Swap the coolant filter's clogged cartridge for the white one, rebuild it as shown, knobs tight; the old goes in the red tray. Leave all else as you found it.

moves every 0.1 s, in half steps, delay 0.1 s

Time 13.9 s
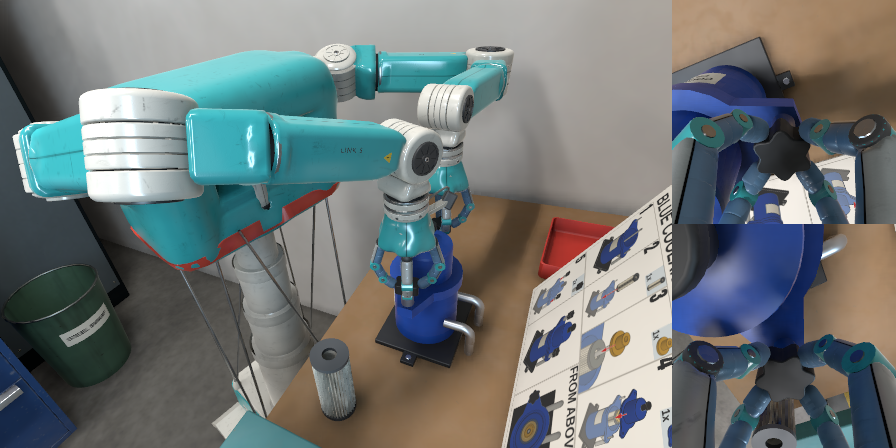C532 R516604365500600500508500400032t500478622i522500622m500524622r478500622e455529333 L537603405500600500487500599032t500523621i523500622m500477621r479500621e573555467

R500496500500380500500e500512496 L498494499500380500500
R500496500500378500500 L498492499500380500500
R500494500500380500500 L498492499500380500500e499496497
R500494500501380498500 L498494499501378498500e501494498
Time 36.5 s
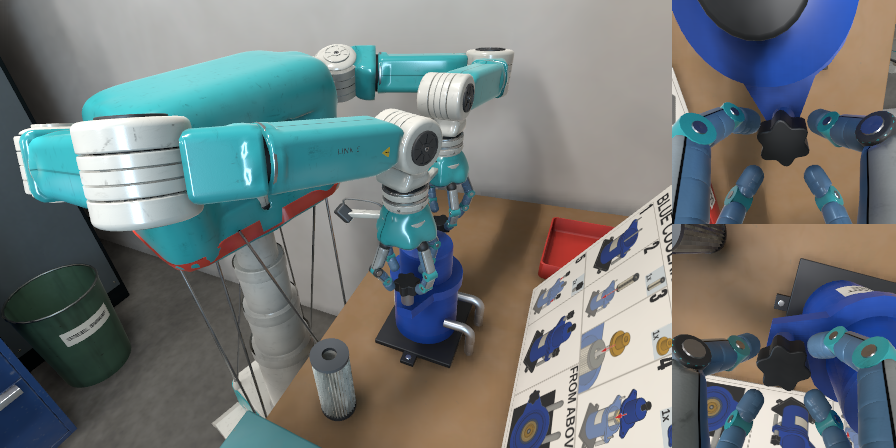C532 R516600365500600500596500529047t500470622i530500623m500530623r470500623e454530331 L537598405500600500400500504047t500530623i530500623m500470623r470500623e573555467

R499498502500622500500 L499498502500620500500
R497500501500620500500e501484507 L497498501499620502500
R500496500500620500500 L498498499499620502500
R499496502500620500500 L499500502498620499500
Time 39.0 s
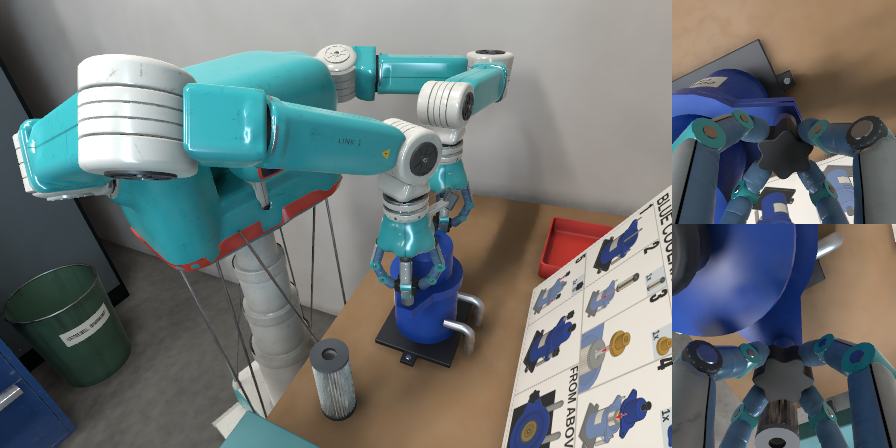C532 R516603365500600500501500400030t500478622i522500622m500522622r477500623e455525335 L537602404500600500513500599031t500522622i523500622m500478622r477500623e573557467

R497496501500384500500t500514494i479500490m500479490r523500488 L499496502500404500500t500488494i480500490m500518491r521500490
R497496501498384499500 L499496502500386500500
R497496501501382498500t500515493i478500489m500478489r525500487e499518491 L499496502501382498500t500485493i477501488m500521489r524501488
R497496501500382500500t500514493i479500489m500479489r523500488 L497496501501384498500t500483491i474501485m500524486r526501485
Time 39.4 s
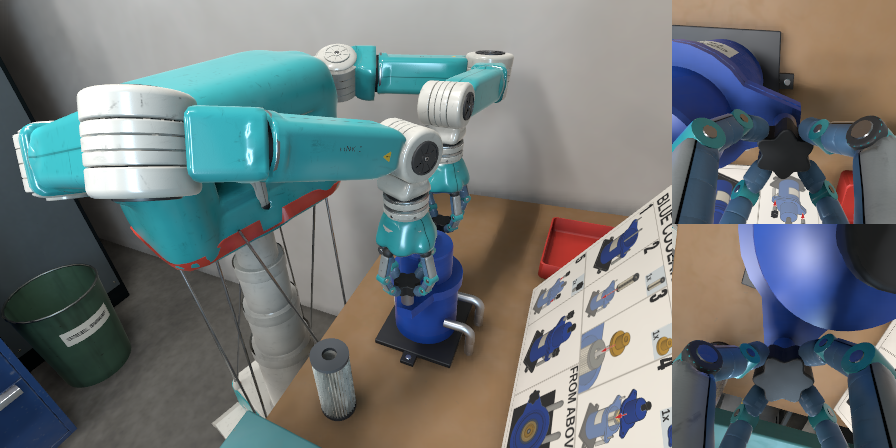C532 R516603365500600500576500435031t500478622i522500623m500522623r477500623e455529333 L537601404500600500448500586031t500523622i523500622m500478622r477500623e572557467

R497496501500382500500 L497496501500384500500t500487494i480501490m500518491r521501490
R498496499500382500500t500515492i477500488m500477488r525500487e497516492 L497496501500382500500i480501490
R498496499500384500500t500516492i476500487m500476487r526500486 L497496501500382500500i481501490r521501489
R498496499500384500500t500514493i479500489m500479489r523500488 L497496501500382500500i480501490r521501489
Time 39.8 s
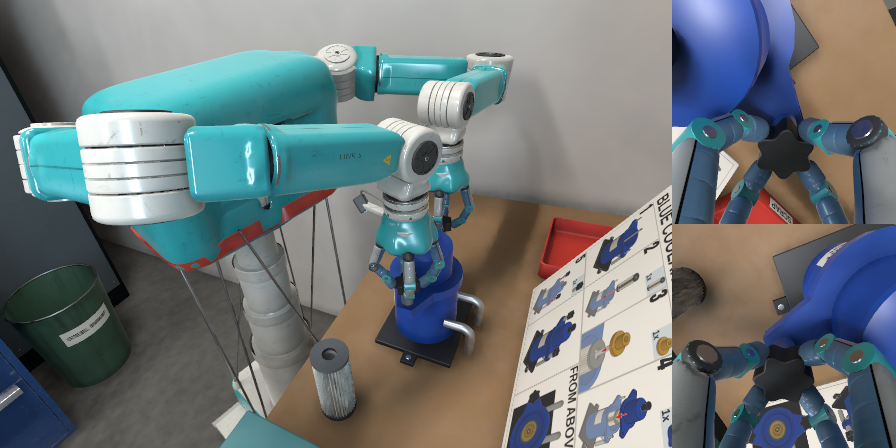C532 R516603365500600500599500516031t500478622i522500623m500522623r477500623e455532331 L537601404500600500401500516031t500522622i523500622m500478622r477500623e572558467

R498496499500384500500t500516492i476500487m500476487r526500486e500514496 L497496501500382500500
R498496499500382500500t500518491i473500485m500473485r529500484 L497496501500382500500
R498496499500382500500t500520489i470500482m500470482r531500481e499508497 L497496501500384500500
R498496499501384498500 L497496501501384498500
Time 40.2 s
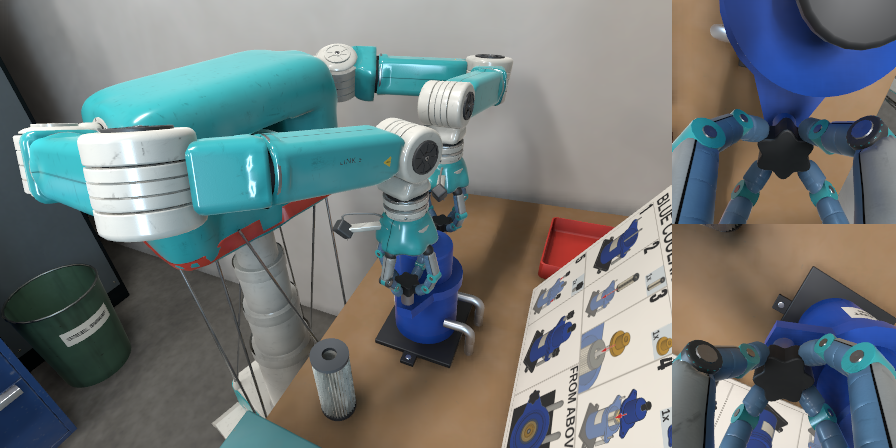C532 R516603365500600500552500585031t500478622i522500622m500522623r477500623e455535330 L537601404500600500424500435031t500522622i523500622m500478622r477500623e572559467

R500496500501384498500 L497494501501382498500
R500496500500384500500e502508501 L497496501500382500500i480501490r521501489
R500496500498384499500 L497496501500384500500i479501489m500520490r522501488e500498500
R500494500499382497500 L497494501500384500500t500485492i476501487m500523488r525501486
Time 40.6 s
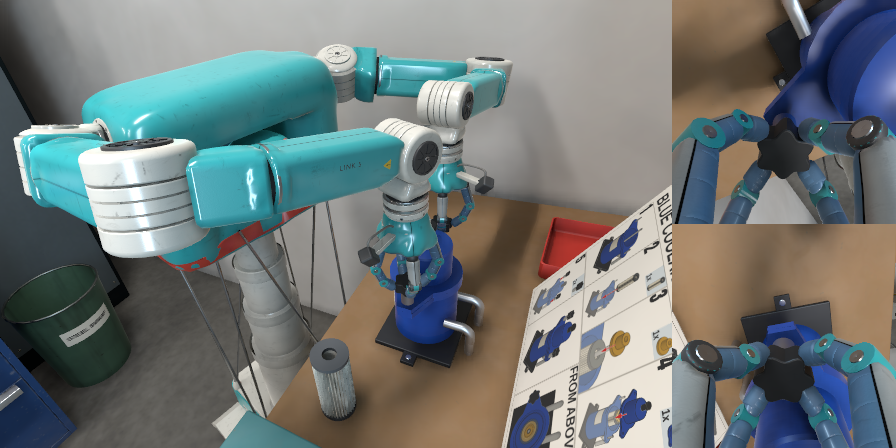C532 R516603365500600500470500595030t500478622i522500622m500522623r478500623e454537330 L537601405500600500499500400031t500522622i523500622m500478622r477500622e572560467

R500496500501382498500 L498496499500382500500t500482491i473501485m500525486r528501484
R500496500500384500500 L498496499500382500500t500484492i476501487m500523488r525501486
R499494502500384500500e500508500 L498494499500382500500t500483491i473501485m500525486r528501484
R499494502501384498500 L498494499500382500500t500482491i472501484m500527485r529501483
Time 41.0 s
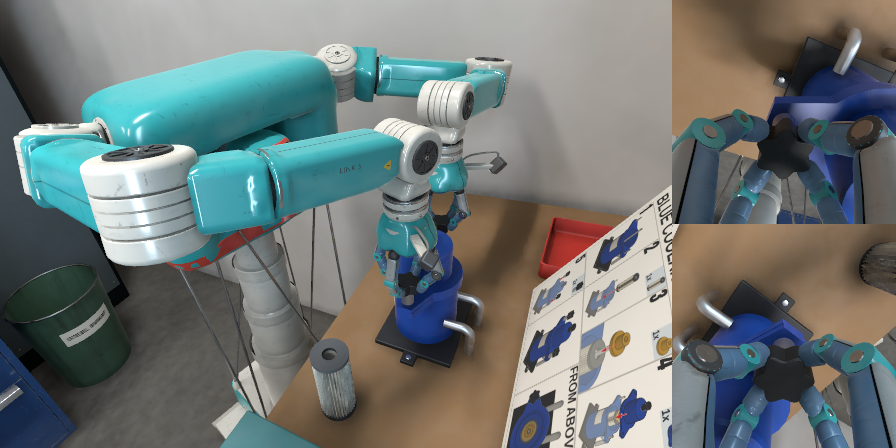C532 R516603365500600500408500539030t500478622i522500622m500522623r477500623e454540329 L537601405500600500576500435031t500522622i523500622m500478622r477500622e572560467

R499496502501394498500 L498494499500382500500i472501484r529501483
R499496502500434500500e500498500 L498494499500382500500i472501484r529501483e499502497
L500494500501394498500i472501484r529501483
L500494500500436500500i472501484r529501483
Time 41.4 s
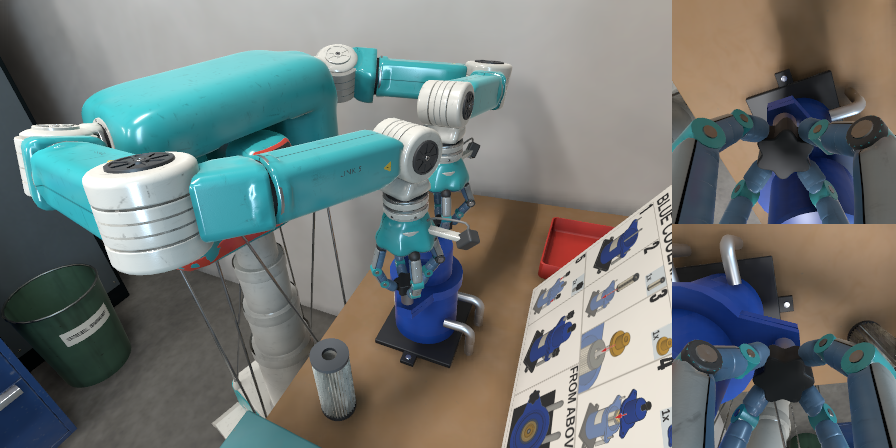C532 R516603365500600500402500480030t500478622i522500622m500522623r477500623e454540329 L537601404500600500599500515030t500522622i523500622m500479622r477500622e572561467

Li472502484r529502483
L499496502500496500500i472502484r529502483
Li472502484r529502483
Li472502484r529502483
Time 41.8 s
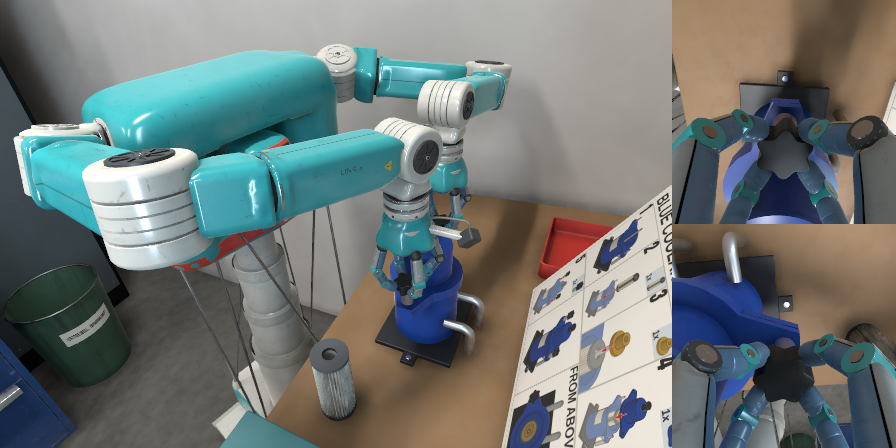C532 R516603365500600500402500480030t500478622i522500622m500522623r477500623e454540329 L537601404500600500594500533030t500522622i523500622m500479622r477500622e572561467

Rt500514493i478500489m500478489r523500488 Lt500489495i482501491m500517492r519501491
Rt500504499i493500498m500493498r507500498 Lt500497499i494500498m500505498r506500498
Rt500499500i501500500m500501500r499500500 Lt500501500i501500500m500499500r499500500
Rt500498500i502500500m500502500r498500500 Lt500502500i502500500m500498500r498500500
Rt500497500i503500500m500503500r497500500 L499496502t500503500i503500500m500497500r497500500
Rt500496500i504500500m500505500r496500500 Lt500503500i503500500m500497500r497500500
R497496501t500495500i505500500m500506500r495500500
Lt500502500i503500500m500497500r497500500
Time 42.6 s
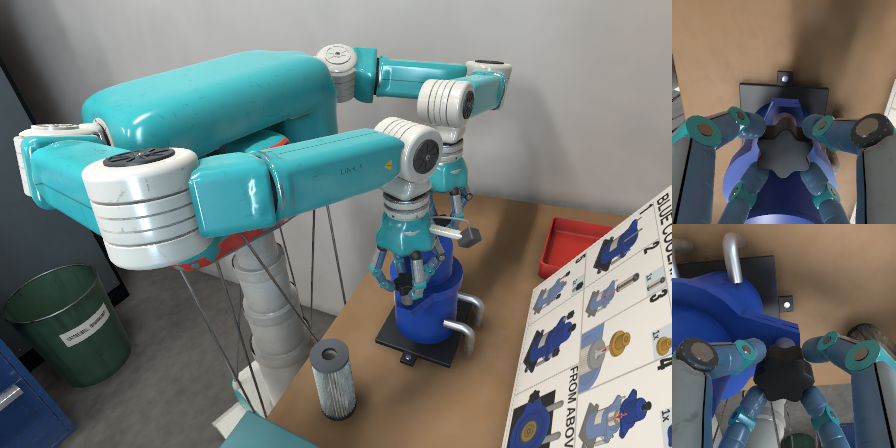C532 R516603365500600500402500480040t500473623i527500623m500527623r473500623e454540329 L537601404500600500594500533039t500527622i527500623m500474622r473500623e572561467

Rm500502500 Lt500502500m500497500
Rt500499501m500501500 Li502500500m500497500r498500500
Lt500502501
L498494499m500498501e501490498
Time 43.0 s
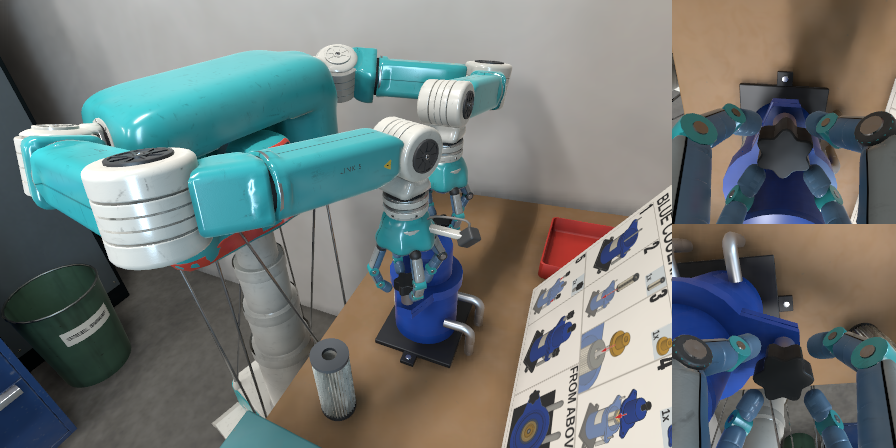C532 R516603365500600500402500480047t500470623i530500623m500530623r470500623e454540329 L537601405500600500594500533044t500529622i529500623m500471623r471500623e572561467

L498490499500504500500e503480499
R499494502 L499486502500518500500e504472502
R499492502500502500500 L499486502500540500500e504478502
R499486502500518500500 L499486502500576500500i501500501
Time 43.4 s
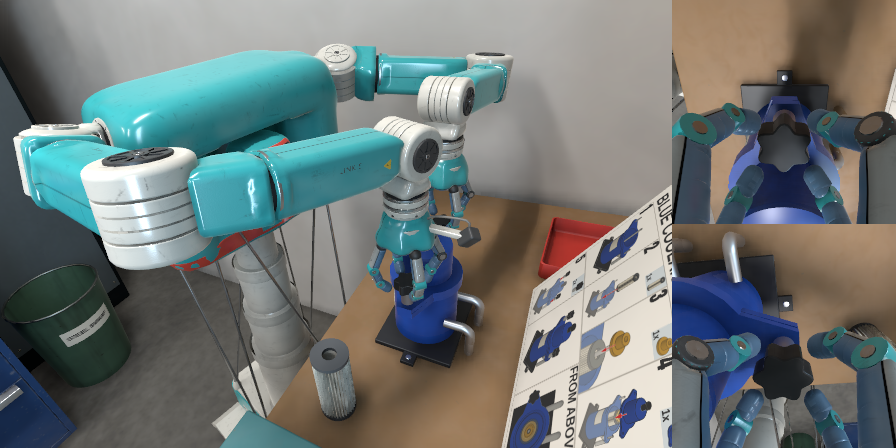C532 R516602365500600500402500480047t500470623i530500623m500530623r470500623e454540329 L537599404500600500598500519047t500530623i529500623m500470623r470500623e572556467

R498486499500540500500 L497490501500604500500
R500486500498574499500 L497492501497616501500
R499490502498604499500e499486502 L499496502499620502500
R499492502500618500500e499486502 L499498502500622500500
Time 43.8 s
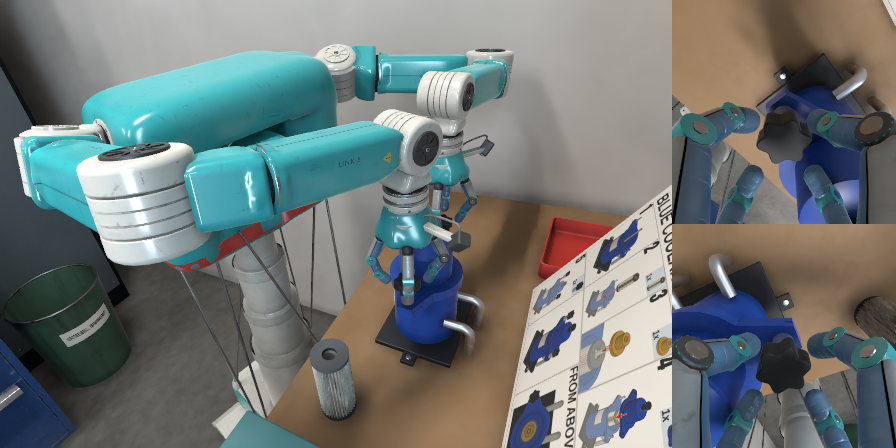C532 R516600365500600500405500531047t500470623i530500623m500530623r470500623e454538329 L537598404500600500581500441047t500530623i531500624m500470623r470500623e573556467

R497496501500620500500e501488503 L497498501498620499500
R497498501500620500500 L497498501498620499500
R499496502500620500500 L499496502500620500500
R499498502500620500500e502486505 L499498502500620500500
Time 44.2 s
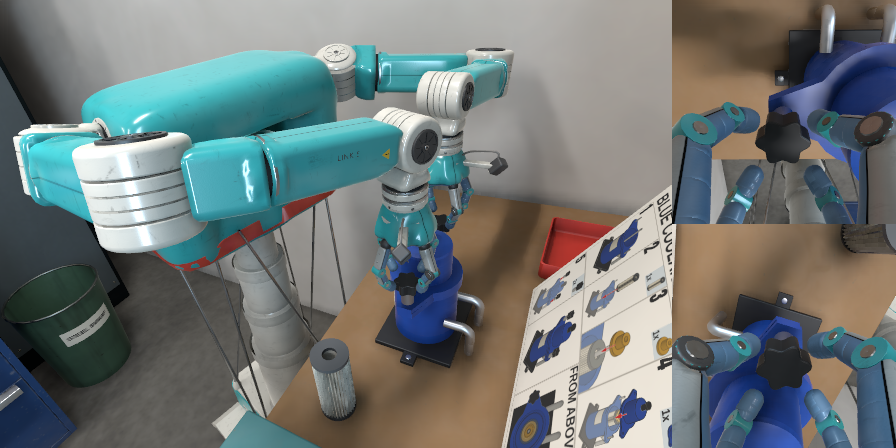C532 R516600365500600500464500593047t500470623i530500623m500530623r470500623e454536330 L537598405500600500505500400047t500530623i531500624m500470623r470500623e573555467

R500498500500620500500 L500498500500620500500
R497496501500620500500 L499496502500620500500
R497496501500620500500 L499496502499620502500
R499496502499620502500e501482507 L497498501499620502500
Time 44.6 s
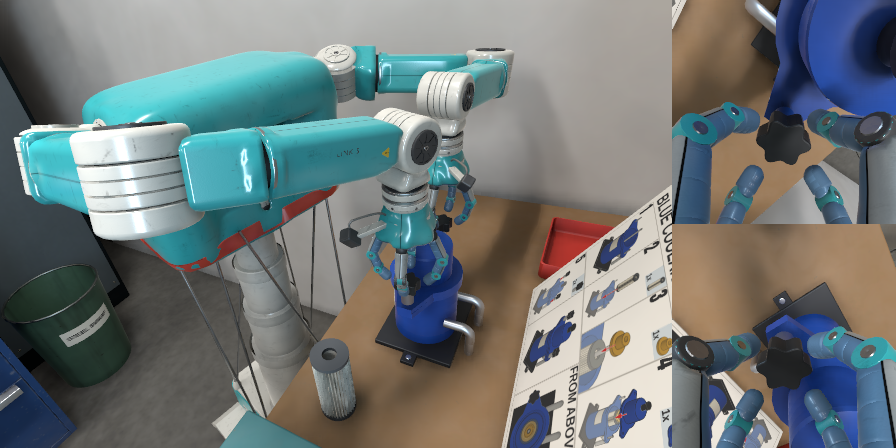C532 R516600365500600500549500587047t500470623i530500623m500530623r470500623e454533330 L537598404500600500426500433047t500530623i531500624m500470623r470500623e573555467

R499496502499622502500 L499498502500622500500
R499498502500622500500 L499498502500622500500
R497498501500620500500e498486504 L498498499500620500500
R498498499500620500500 L498496499499620502500
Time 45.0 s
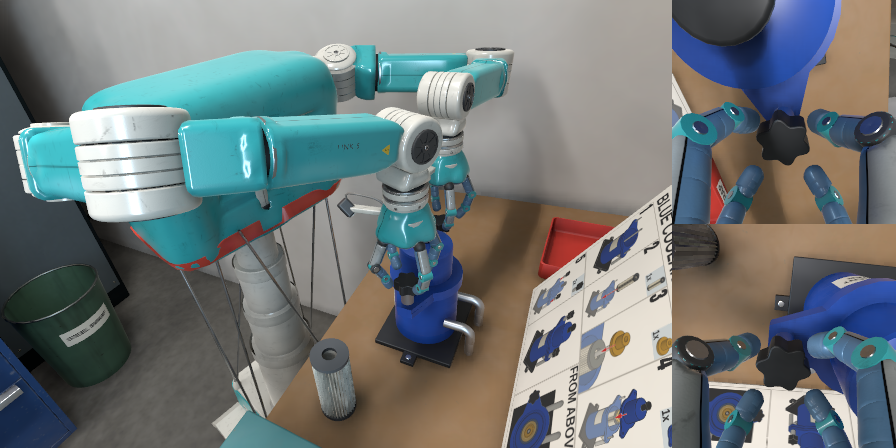C532 R516600365500600500599500516047t500470623i530500623m500530623r470500623e454529332 L537598404500600500401500516047t500530623i531500624m500470623r470500623e573555466

R499496502500622500500e501478509 L499496502499620502500
R499496502500620500500 L499496502498620499500
R499496502500620500500 L499498502498620499500
R499498502500622500500e502478512 L499502502500622500500
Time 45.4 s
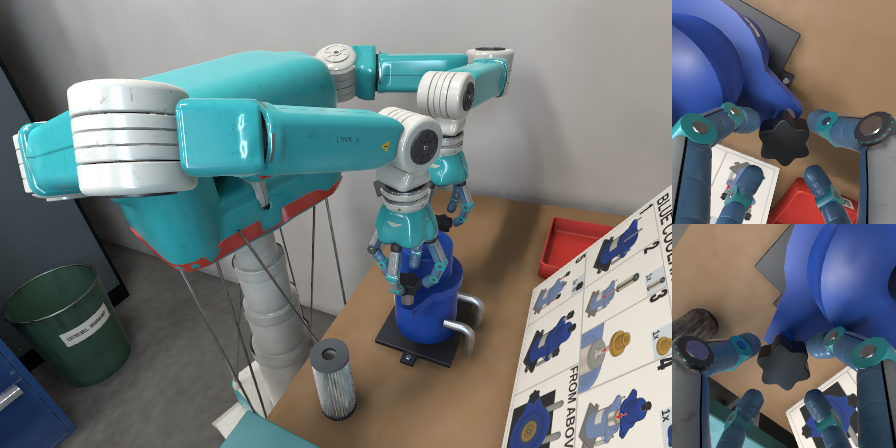C532 R516600365500600500575500433047t500470623i530500623m500530623r470500623e454525333 L537598404500600500450500587047t500530623i531500624m500470623r470500623e573555467

R497500501500620500500 L499506502500614500500
R499502502500620500500 L497512501500584500500
R497506501500612500500e503484512 L497514501500552500500
R500510500500584500500 L499508502500524500500
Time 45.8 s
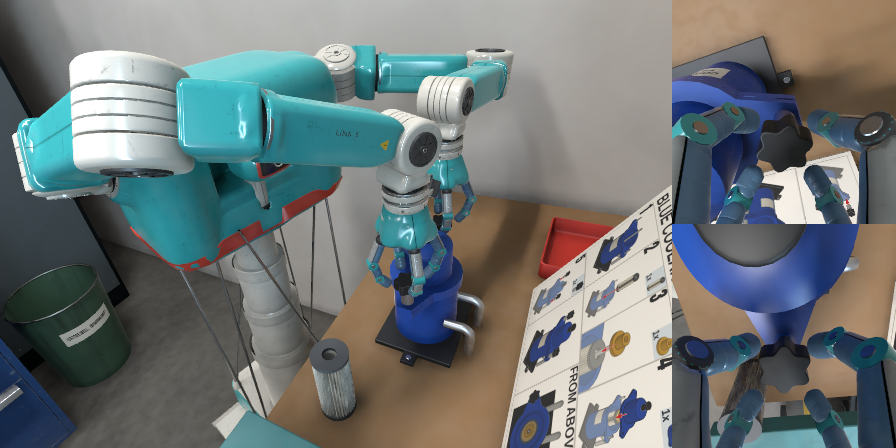C532 R516601365500600500497500400047t500470623i530500623m500530623r470500623e455521336 L537601404500600500511500599047t500530623i531500624m500470623r470500623e573556467

R499512502500552500500 L499500502500508500500
R499506502500526500500
R497500501
hold
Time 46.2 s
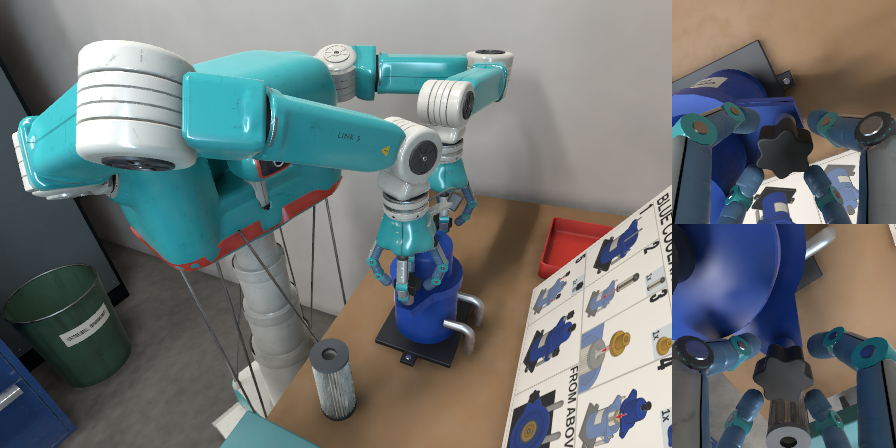C532 R516603365500600501473501404047t500470623i530500623m500530623r470500623e456521337 L537601404500600500515500599046t500530623i531500624m500470623r470500623e573556467

hold
Rt500506500i495500500m500495500r506500500 Lt500495500i494500500m500505500r505500500
Rt500512500i488500500m500488500r512500500 Lt500490500i490500500m500509500r509500500
Rt500507498i491500498m500490497r510500497 Lt500493498i489500497m500510497r509500498
Rt500503500i498500500m500497500r504500500 Lt500485494i478500490m500522490r521500491
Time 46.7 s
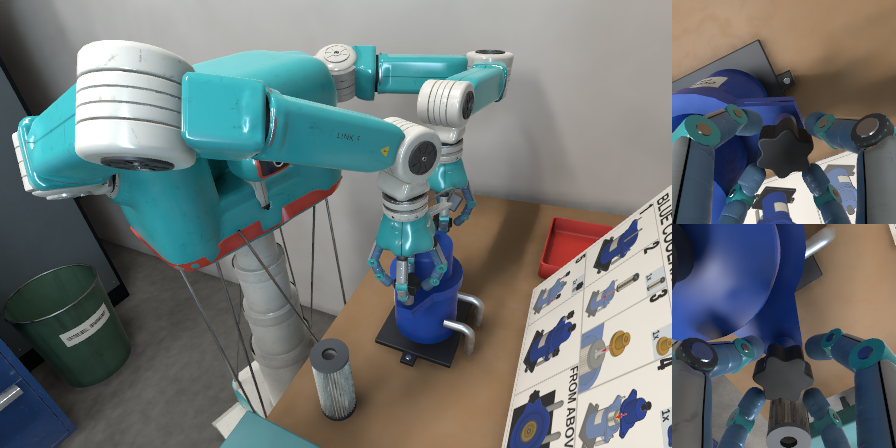C532 R516603365500600501473501404035t500476624i525500623m500524623r475500624e456521337 L537601404500600500515500599035t500524623i525500624m500475624r475500623e573556467

Rt500505498i494500498m500495498r507500497 Lt500480489i470500482m500529483r530500483
Rt500515494i482500492m500483493r519500492 Lt500479489i470500482m500529483r531500482
Rt500522489i471500485m500472485r530500484 Lr530500483
Rt500524487i468500481m500469482r533500480
R500496500498488499500 Lm500528484
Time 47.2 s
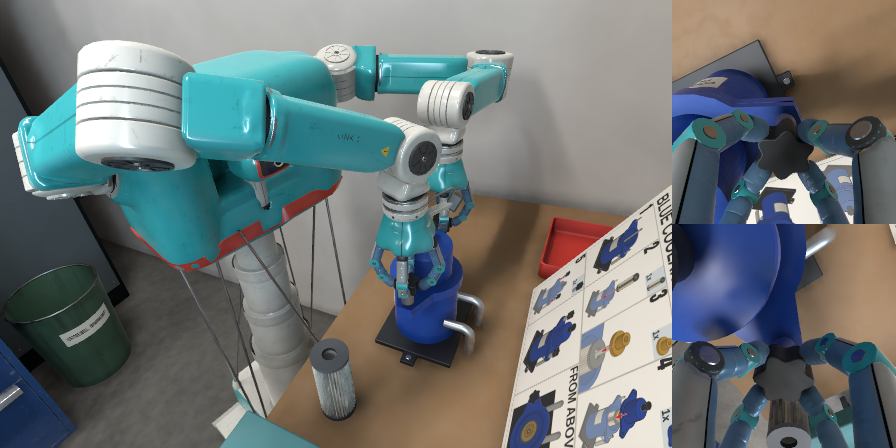C532 R516603365500600501473501404030t500478623i523500623m500522623r477500623e456521337 L537601404500600500515500599030t500522622i523500622m500479622r477500622e572557467

R499496502498446499500r532500481
R499496502500406500500e499516491 L499494502500488500500
R499496502500388500500 L499494502500446500500
R499496502500384500500 L499494502500406500500
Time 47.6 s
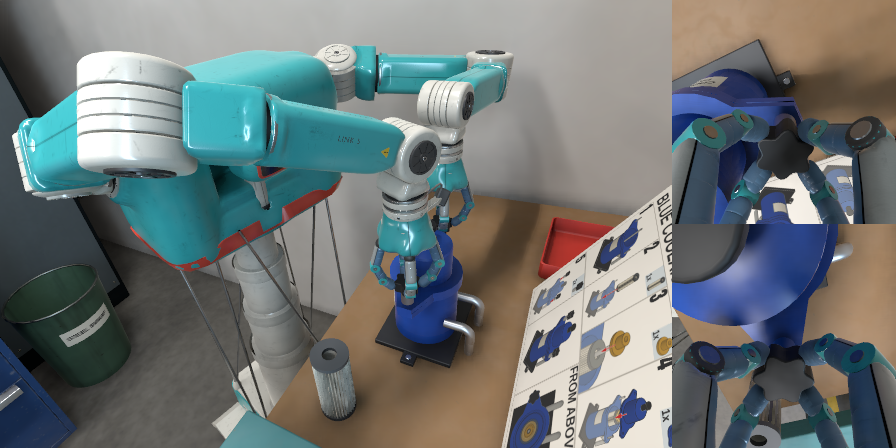C532 R516603365500600500520500402030t500478623i523500623m500521622r477500623e455524335 L537601404500600500506500600030t500522622i523500622m500479622r477500622e573557467

R499496502500382500500e499518491 L499494502501388498500
R499496502500382500500 L499494502501384498500
R497496501500384500500 L499494502500382500500
R497496501500382500500e496518489 L497494501500382500500
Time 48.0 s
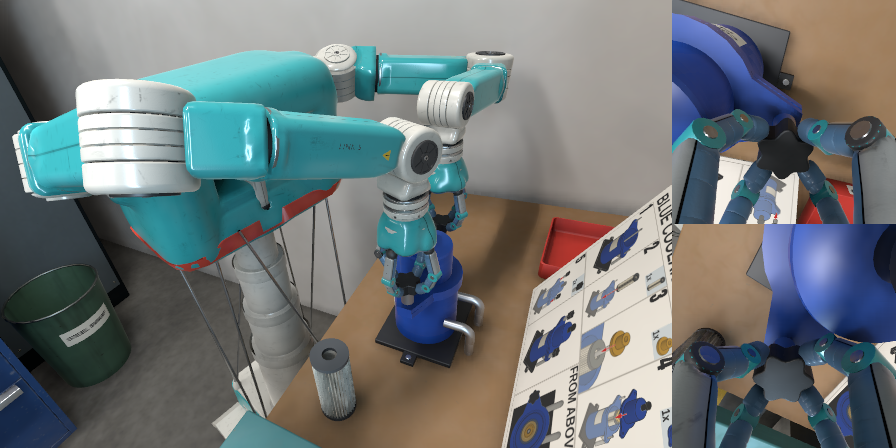C532 R516603365500600500587500452030t500478623i523500623m500521622r477500623e455529333 L537601404500600500431500573030t500522622i523500622m500479622r477500622e572557467

R497496501500382500500 L497494501500382500500
R497494501500382500500e498510495 L497494501501382498500
R497496501500384500500 L497494501501382498500
R497496501501384498500 L497494501500382500500
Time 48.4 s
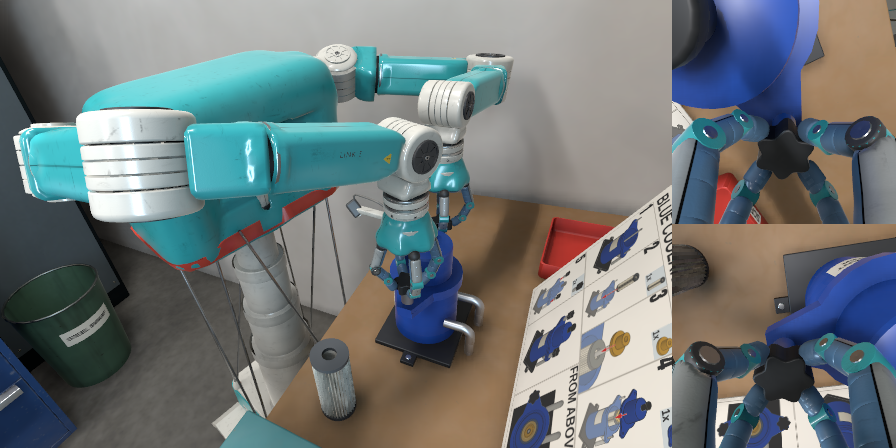C532 R516603365500600500594500535030t500478623i523500623m500521622r478500623e455532331 L537601404500600500400500495030t500522622i523500622m500479622r477500622e572558467

R497494501500384500500e498512495 L497494501500384500500
R498496499500382500500 L497494501500384500500
R498496499500382500500 L497494501501382498500
R498494499500384500500e501510498 L497494501501382498500
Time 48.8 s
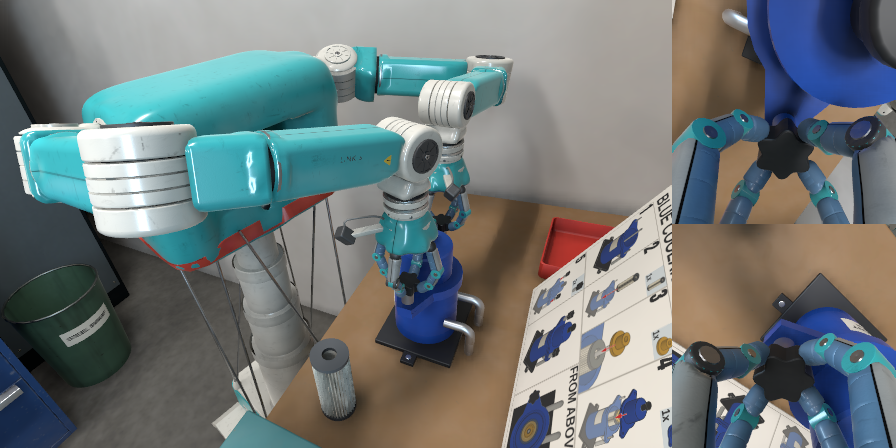C532 R516603365500600500534500594030t500478623i523500623m500522623r478500623e455535330 L537601404500600500439500420030t500522622i523500622m500478622r477500622e572559467

R498494499500384500500 L497494501500382500500
R498494499501384498500 L497494501500384500500
R498494499501382498500e499504497 L497494501501384498500
R498492499500382500500 L497494501501382498500i471501483r530501482
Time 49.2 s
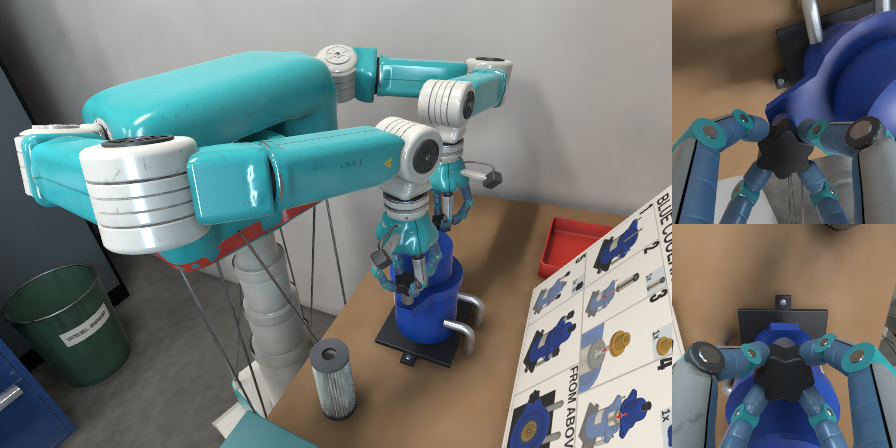C532 R516603365500600501451500587030t500478623i523500623m500522623r477500623e454537329 L537601405500600500521500402030t500522622i523500622m500478622r477500622e572560467

R500492500498384499500 L497494501500382500500
R498490499501382498500 L498492499500382500500
R497492501500382500500e499504497 L497492501500382500500e499496497
R497494501500394500500 L497490501500382500500e504472502
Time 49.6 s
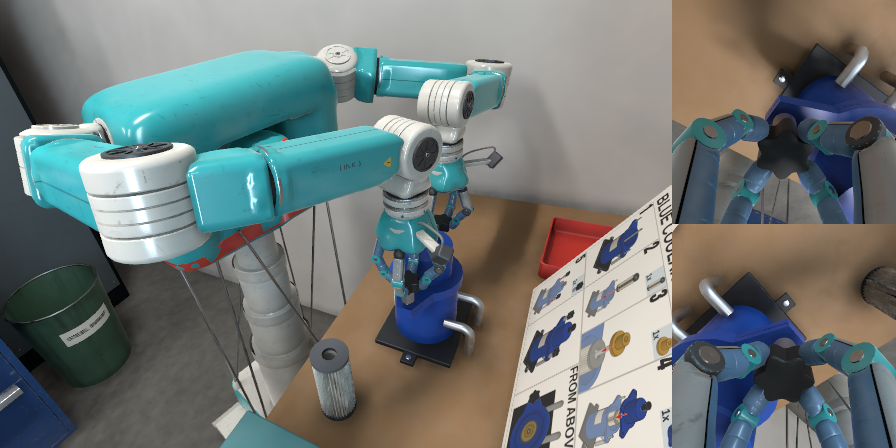C532 R516602365500600500402500519030t500478623i523500623m500522623r478500623e454539329 L537601404500600500588500453030t500522622i523500622m500478622r477500622e572560467

R499496502500434500500 L499494502500382500500e504470502
L499494502502394501500
L499496502502436501500
L499496502500478500500
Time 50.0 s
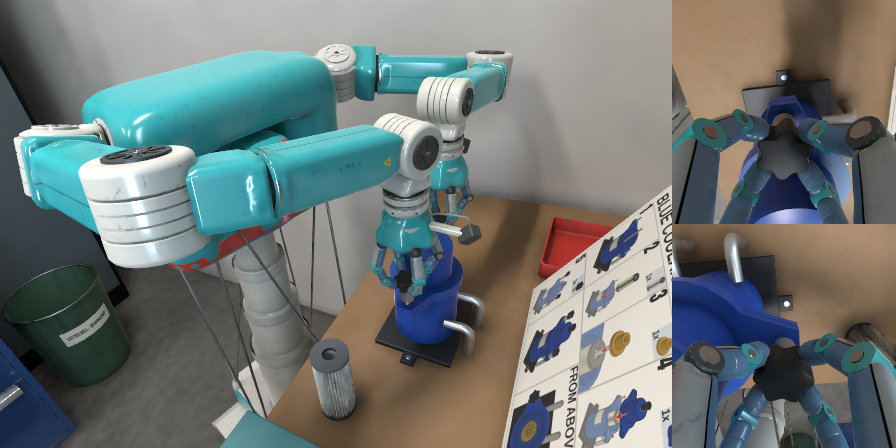C532 R516602365500600500402500480030t500478623i523500623m500522623r478500623e454539329 L537600404500600500595500530030t500522622i523500622m500478622r477500622e573557467

hold
hold
R497494501i469499482r532499481 L500494500t500481490i471501483r530501482
R497490501i469499482r532499481 L500490500i471501484r530501482
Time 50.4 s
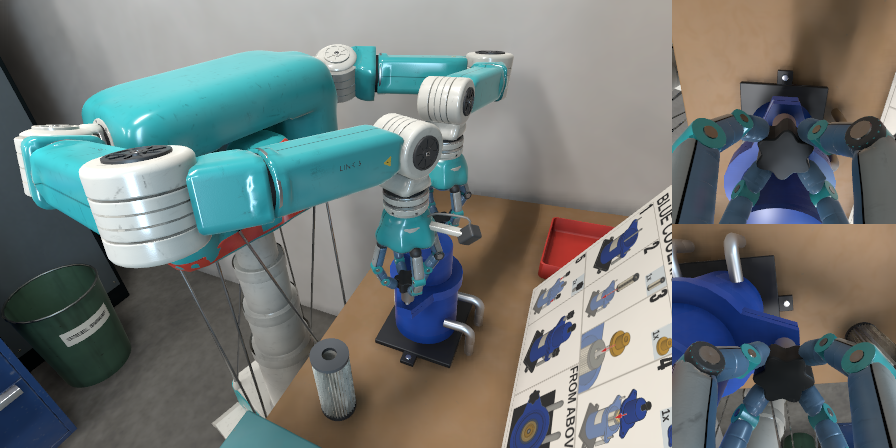C532 R516602365500600500402500480030t500478623i523500623m500522623r478500623e454539329 L537600404500600500594500533030t500522622i523500622m500478622r477500622e573557467

R499482502i469499482r532499481 L497482501i471501484r530501482
R499476502i469499482r532499481 L497476501i471501484r530501482
R497466503500502500500i469499482r532499481 L502466501i471501484r530501482
R489462504500504500500i469499482r532499481 L510462502i471501484m499527485r530501482
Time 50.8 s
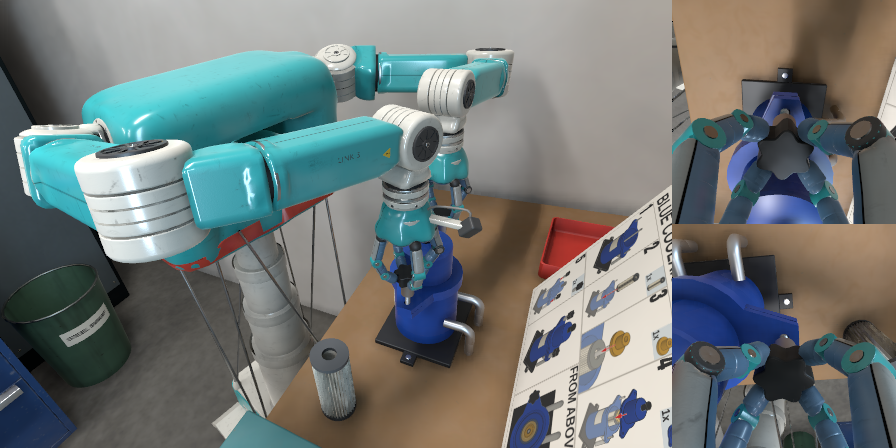C532 R516597365500600500402500480030t500478623i523500623m500522623r478500623e454537329 L537595404500600500594500533030t500522622i523500622m500479622r477500622e573554467

R467478512498510499500i469499482r532499481 L533478505i471502484m499527485r530501482
R444502519498514499500i469498482r532498481 L555500508i471502484m499527485r530502482
R428524526500516500500i469498482r532498481e472502473 L574524510i471502484m499527485r530502482
R423540528502518501500i469498482r532498481e471504472 L580540511i471502484m499527485r530502482
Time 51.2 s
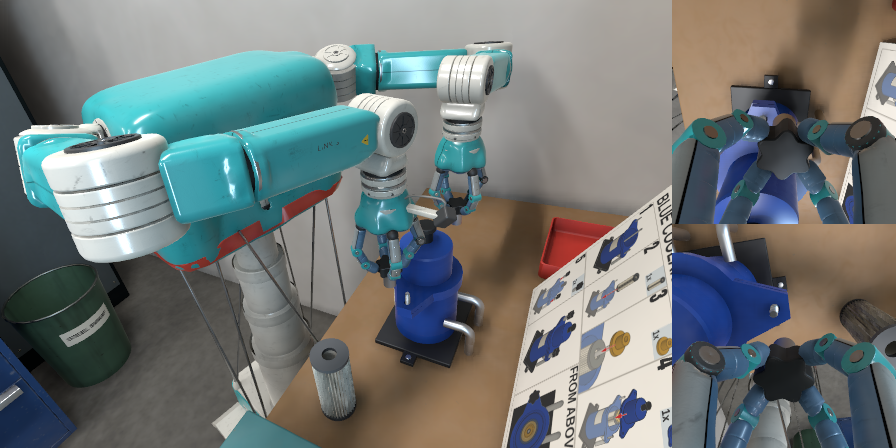C532 R506597369500600500401500489030t500478623i523500623m500522623r478500623e449535325 L548595405499600500594501533030t500522622i523500622m500478622r477500622e573553473

R426558525500518500500i469498482r532498481e479522478 L578558512501500498500i471502484m499527485r530502482
R436570523500518500500i469498482r532498481e487536484 L568570510i471502484m499527485r530502482
R451580518501518503500i469498482r532498481e494544489 L551582507i471502484m499527485r530502482e498518514
R464584513499520502500i469498482r532498481 L537584505i471502484m499527485r530502482e495538511
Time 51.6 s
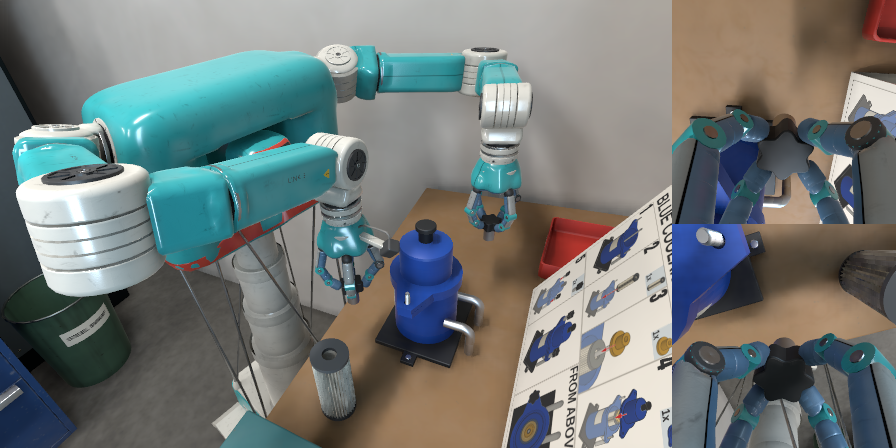C532 R492612373500600500400500503030t500478623i523500623m500522623r478500623e446541321 L563610407499600500594500533030t500522622i523500622m500478622r477500622e573558478

R475582509500518500500i469498482r532498481 L524582506i471502484m499527485r530502482
R484576506500514500500i469498482r532498481 L513578506i471502484m499527485r530502482
R492566503500512500500i469498482r532498481 L507566503i471502484m499527485r530502482
R495556502500512500500i469498482r532498481 L502556501i471502484m499527485r530502482
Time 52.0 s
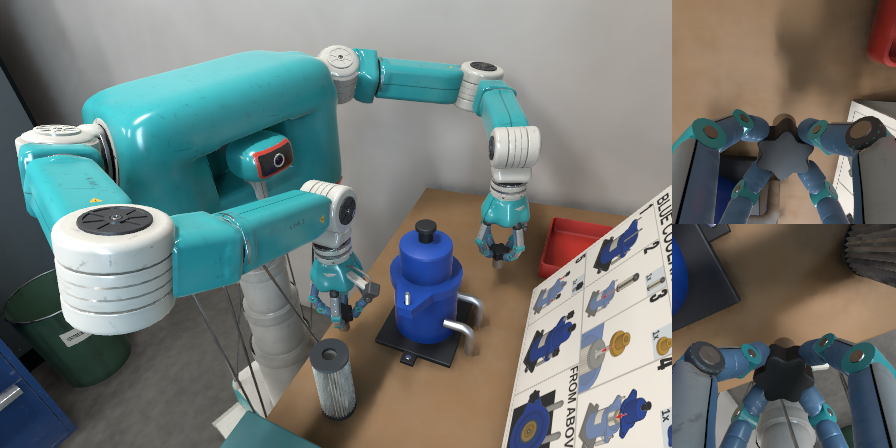C532 R488629375499600500401499515030t500478623i523500623m500522623r478500623e446552321 L567627407500600500594500533030t500522622i523500622m500478622r477500622e572567479

R497546503i469498482r532498481 L499548502i471502484m499527485r530502482
R499536502500504500500i469498482r532498481 L499536502i471502483m499527484r530502481
R500524500i469498482r532498481 L499524502i471502483m499527484r530502481
R497516501i469498482r532498481 L497516501i471502484m499527485r530502482
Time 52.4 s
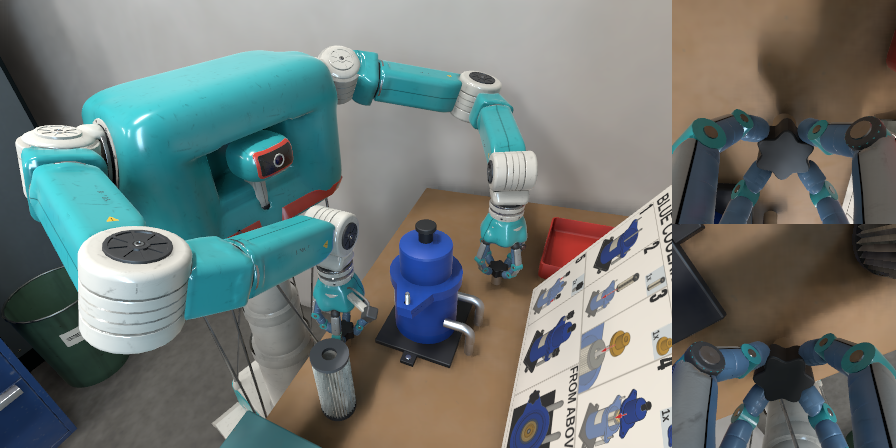C532 R488638375499600500402499519030t500478623i523500623m500522623r478500623e447558322 L567636407500600500594500533030t500522622i523500622m500479622r477500622e571572479

R499506502499500497500i469498482r532498481 Li471502484m499527485r530502482
R499500502i469498482r532498481 Li471502484m499527485r530502482
Ri469498482r531498481 Li471502484m499527485r530502482
Ri469498482r531498481 Li471502484m499527485r530502482
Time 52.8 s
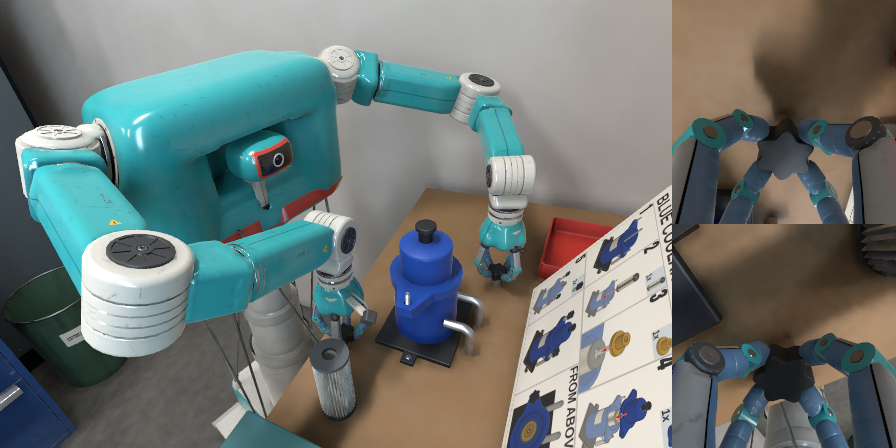C532 R488639375500600500402500519030t500478623i523500623m500522623r478500623e447559322 L567637407500600500594500533030t500522622i523500622m500478622r477500622e571572479

R500498500i469498482m501470482r531498481 L500498500i471502484m499527485r530502482
Ri469498482m501470482r531498481 Li471502484m499527485r530502482
Ri469498482m501470482r531498481 Li471502484m499527485r530502482
Ri469498482m501470482r531498481 Li471502484m499527485r530502482
Ri469498482m501470482r531498481 Li471502484m499527485r530502482
Ri469498482m501470482r531498481 Li471502484m499527485r530502482
Ri469498482m501470482r531498481 Li471502484m499527485r530502482
Ri469498482m501470482r531498481 Li471503484m499527485r530502482
Rt500522488i470498483m501471483r530498482 Li472502484m499526486r529502482
Rt500511495i484499493m500485493r516499493 Lt500491496i486501494m499513494r515501493
Rt500499500i500500501m500500501r500500501 L499500502t500501500i500500501m500500501r500500501
Rt500498500i501500500m500501500r499500500 Lt500502500i501500500m500499500r499500500
Rt500497500i502500500m500503500r498500500 Lt500503500i502500500m500497500r498500500
Rt500497499i503500499m500503499r497500499 L499502502t500503500i503500500m500497500r497500500
R499500502t500494500i507500500m500507500r494500500 Lt500507500i507500500m500492500r493500500
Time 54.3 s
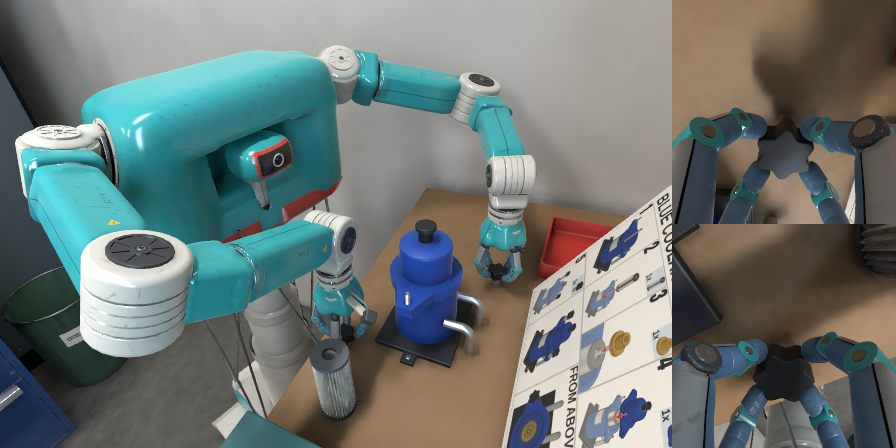C532 R488639375500600500402500519036t500475623i525500623m500524623r475500624e446559322 L567637407500600500594500533036t500525622i525500623m500476622r475500623e571572479

Rr494500500 Li507500500m500492500r492500500
Ri504500500r496500500 Lt500505501m500494500r495500500
hold
hold
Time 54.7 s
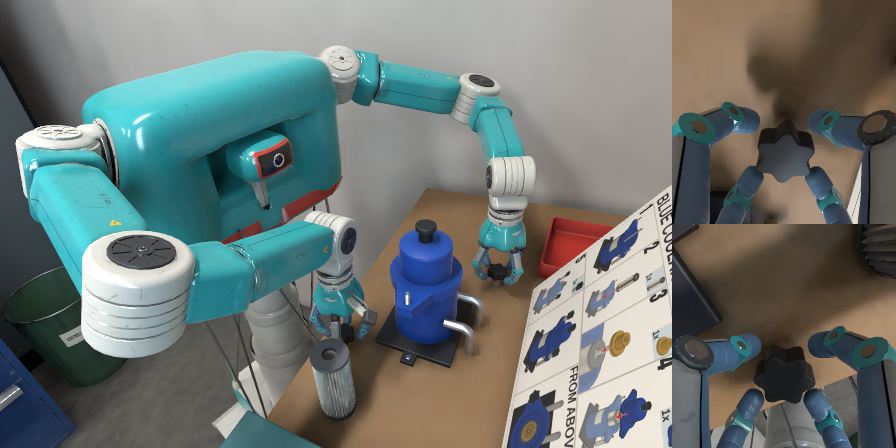C532 R488639375500600500402500519048t500470623i531500623m500530623r469500623e447559322 L567637407500600500594500533050t500532623i532500623m500468623r468500623e570572479

Lt500501500
hold
R500486500 L499484502
R500470500 L500468500
R499450502500498500500 L498448499
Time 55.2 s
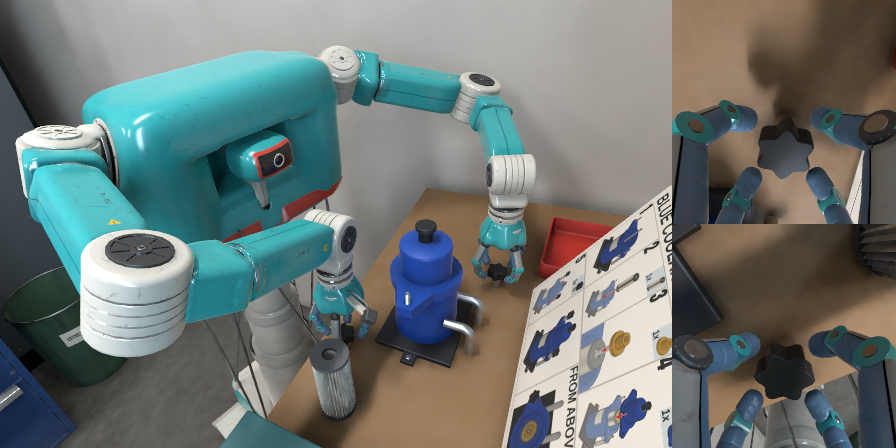C532 R488636375500600500402500519048t500470623i531500623m500531623r469500623e446557322 L567634407500600500594500533051t500533623i532500623m500468623r468500623e571571479

R497434503500496500500 L495430502
R497418501500494500500 L494412504
R500404500500492500500 L490400509
R506396502499492502500 L486400512
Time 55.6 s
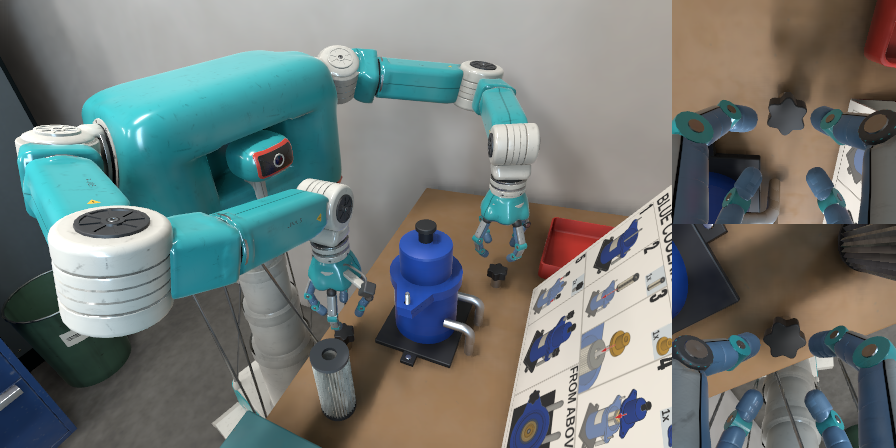C532 R488620375501600500401501515048t500470623i531500623m500531623r469500623e445547320 L566617408500600500594500533051t500533623i532500623m500468623r468500623e573563481

R511390505499492502500 L483406514
R521392507500492500500 L480418515
R531394509500492500500e509438519 L480430515
R542402514500492500500 L483444514
